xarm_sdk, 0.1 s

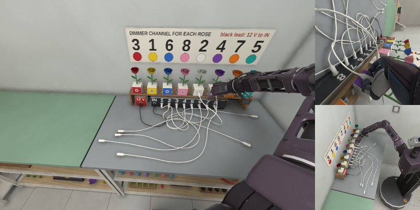R 495 -543 126, 57 -46 -68, 45 87 -20, 1, tips 13 29 90, 16 47 91, 5 38 53, -9 36 47, -18 35 43. Base. Camera 124 -36 542, 67 -29 -68, -39 -92 0
arm.set_servo_cartesian([495.0, -542.6, 126.3, -163.5, 44.6, 164.3])
arm.set_gripper_position(9)
arm.move_thumb(12.8, 28.9, 89.9)
arm.move_index(15.8, 46.7, 91.1)
arm.move_middle(5.4, 37.9, 52.7)
arm.move_ring(-8.8, 35.8, 46.6)
arm.move_little(-18.2, 34.8, 42.8)
base.move(0.0, 0.0, 0.0)

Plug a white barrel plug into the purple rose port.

arm.set_servo_cartesian([496.8, -542.6, 126.3, -163.3, 44.3, 164.5])
arm.set_gripper_position(0)
arm.move_thumb(14.2, 50.0, 76.5)
arm.move_index(20.5, 25.3, 73.3)
arm.move_middle(5.5, 38.0, 52.6)
arm.move_ring(-9.0, 36.0, 46.3)
arm.move_little(-17.8, 34.7, 42.8)
base.move(-0.1, 0.1, 0.0)
